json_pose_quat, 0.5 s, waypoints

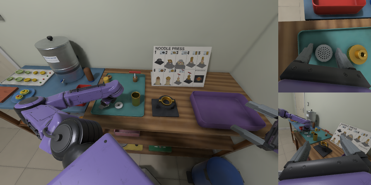R 480 -80 293, 6 100 -7, 94 -3 35, 94. L 260 524 30, -23 50 -84, 91 42 0, 72. Base. Camera 108 54 612, 49 46 -74, 69 -73 0
{"right": {"position": [0.480, -0.080, 0.293], "rotation": [0.371, -0.433, -0.589, -0.572], "gripper": 0.094}, "left": {"position": [0.260, 0.524, 0.030], "rotation": [0.242, -0.516, -0.808, -0.152], "gripper": 0.072}, "base": [0.000, 0.000, 0.000]}

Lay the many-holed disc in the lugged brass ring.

{"left": {"gripper": 0.053}}
